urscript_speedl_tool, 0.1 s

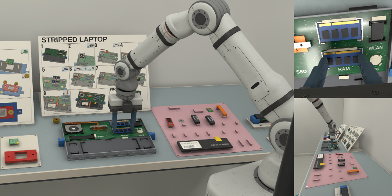R -9 886 1501, 0 100 0, 97 0 25, 53. Base. Camera 923, 4 46 89, 100 -8 0

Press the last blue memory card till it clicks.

speedl(in_tool([0.003, -0.003, 0.003, 0.00, 0.00, 0.00]), a=5)
rq_move(138)
set_base([0.000, 0.000, 0.00])
